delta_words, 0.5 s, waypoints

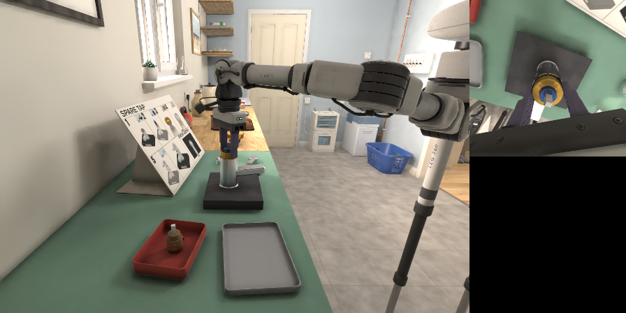R -17 239 715, -1 100 0, -54 -1 84, 47. Camera 383, 0 34 94, 100 -1 0

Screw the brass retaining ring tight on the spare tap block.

R right 0 tipnear 1 cw 62 tipleft 1 close 10
